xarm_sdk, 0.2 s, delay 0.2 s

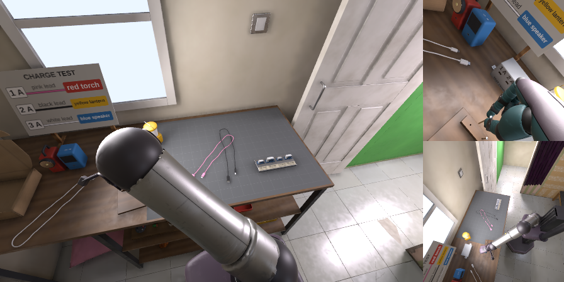R 541 397 104, 1 1 -100, 93 36 1, 0, tips 15 37 124, 16 53 126, 7 44 71, -10 40 64, -21 40 57. Base. Camera 19 136 808, 65 -18 -74, -26 -97 0
arm.set_servo_cartesian([541.5, 396.8, 104.5, 179.5, -0.4, 111.1])
arm.set_gripper_position(0)
arm.move_thumb(15.0, 37.5, 124.4)
arm.move_index(16.3, 53.1, 125.9)
arm.move_middle(6.7, 43.5, 71.5)
arm.move_ring(-9.5, 40.2, 63.9)
arm.move_little(-20.9, 39.6, 57.1)
base.move(0.0, 0.0, 0.0)

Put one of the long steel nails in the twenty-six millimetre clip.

arm.set_servo_cartesian([537.3, 314.3, 141.8, 174.2, -13.1, 105.4])
arm.move_thumb(15.5, 39.4, 124.0)
arm.move_index(16.4, 51.2, 125.3)
arm.move_middle(6.6, 43.5, 71.4)
arm.move_ring(-9.6, 40.3, 64.4)
arm.move_little(-20.7, 39.7, 56.9)
base.move(-0.1, 0.0, 0.0)
